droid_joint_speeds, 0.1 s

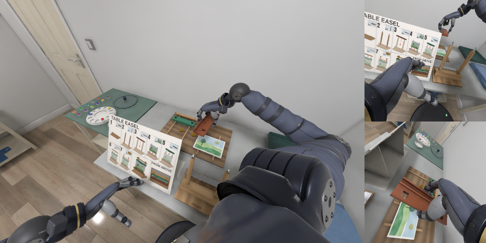R joints -37 65 47 123 79 -71 -1, 388 -429 1021, -4 1 -100, 96 28 -4, 51, tips 14 13 124, 24 79 126, 7 79 125, -10 43 56, -22 42 51. L joints 59 56 -89 130 85 -26 35, 302 9 977, -52 -57 -64, -74 67 0, 96, tips 15 12 123, 21 -106 124, 4 -106 125, -13 -107 122, -28 -104 102. Torso joints 746. Base. Head -38 44. Camera 115 -51 1461, 56 -45 -70, -62 -78 0

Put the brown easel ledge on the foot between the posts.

[0.04, -0.11, 0.18, 0.14, 0.51, -0.26, -0.65, 0.62, 0.000, 0.000, 0.000, 0.000, 0.000, 0.000, 0.000, 0.000, 0.000, 0.000, 0.000, 0.000, 0.000, 0.000, 0.000, 0.00, 0.00, 0.00, 0.01, -0.01, 0.00, 0.00, 0.00, 0.000, 0.000, 0.000, 0.000, 0.000, 0.000, 0.000, 0.000, 0.000, 0.000, 0.000, 0.000, 0.000, 0.000, 0.000, 0.000, 0.000, 0.000, 0.00, 0.00, 0.00]
